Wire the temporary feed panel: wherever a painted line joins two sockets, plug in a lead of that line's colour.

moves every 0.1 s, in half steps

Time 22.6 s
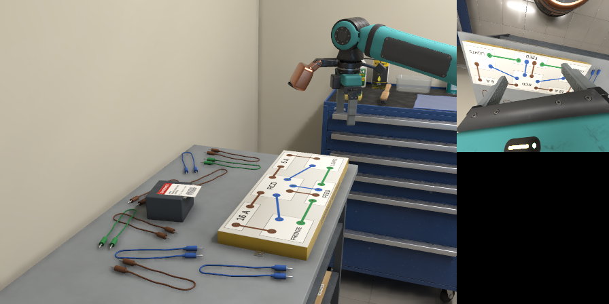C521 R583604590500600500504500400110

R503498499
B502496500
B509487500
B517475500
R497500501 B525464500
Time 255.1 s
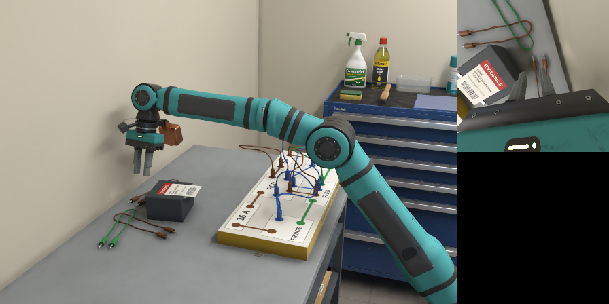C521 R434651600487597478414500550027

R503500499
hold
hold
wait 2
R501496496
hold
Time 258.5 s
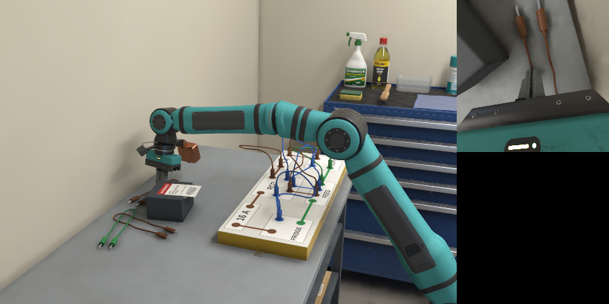C521 R445673616488598484418500557002

hold
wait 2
R503490499
R502482501
R503472509500504500500
R508468521500510500500
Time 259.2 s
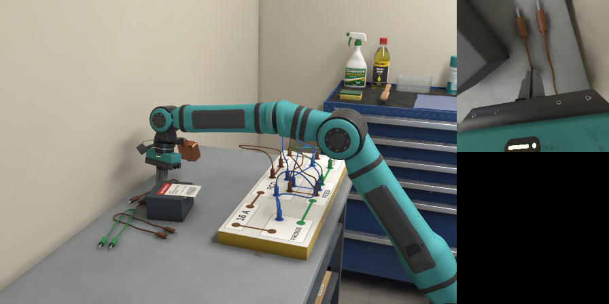C521 R445672616488598484418500557002

R512474546500520500500
R516482566500528500500
R516496573500530500500
R514506566500526500500
R510518545500518500500
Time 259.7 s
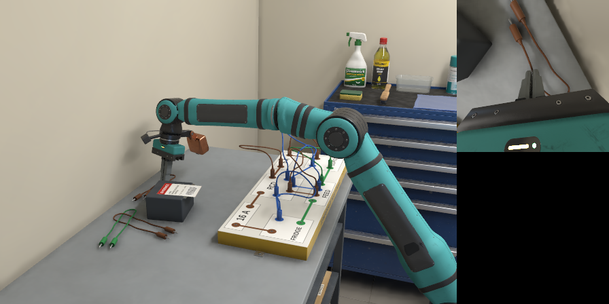C521 R447669629485598486429500571002

R506524525500510500500
R505520510
R503512503
R503504499
hold
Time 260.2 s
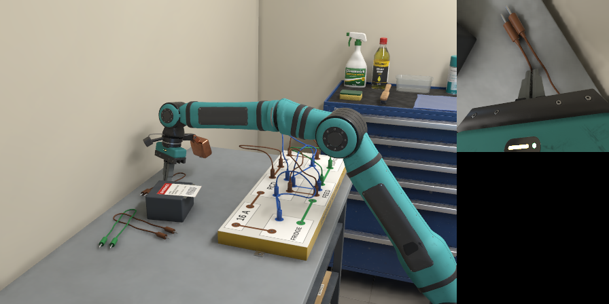C521 R448673633485598486433500574002

hold
hold
R503496499500500500522
hold
hold
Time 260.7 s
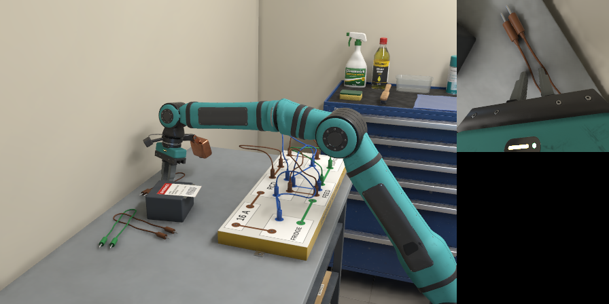C521 R448673633485598486433500574024

hold
R501494498
R501482498
R501468498
R503458499
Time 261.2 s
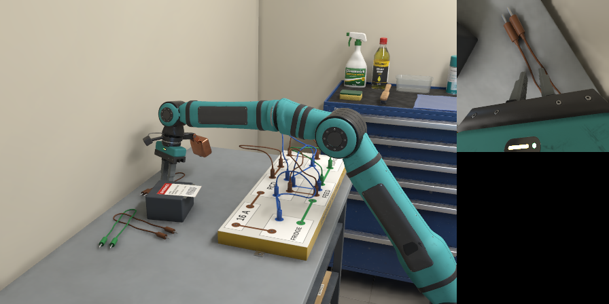C521 R448671633485598486433500574024

R503456499
R503468497
hold
hold
hold
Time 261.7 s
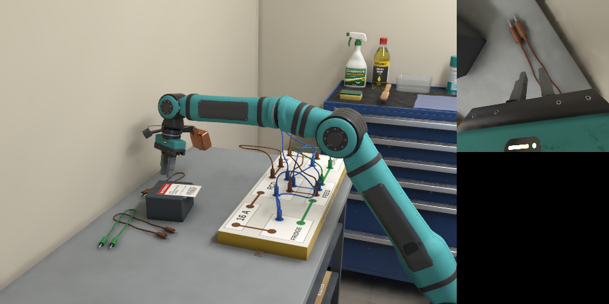C521 R448666633485598486433500574024

R501484498499500504500
R497468495496500505503
R492440491493500508500
R488418486490500511500
R476402475486500517500
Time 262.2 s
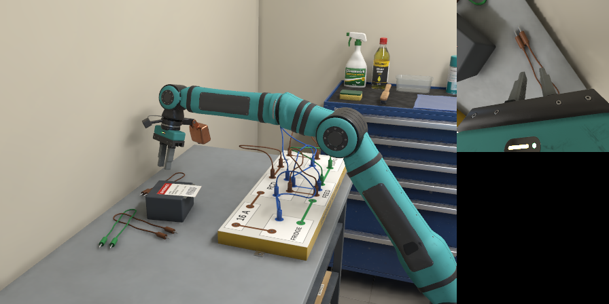C521 R446656631480596482433500574027

R468404464486500518500
R456436454483500520500
R447478449483500520500
R450524452484500518500
R458554461487500515500
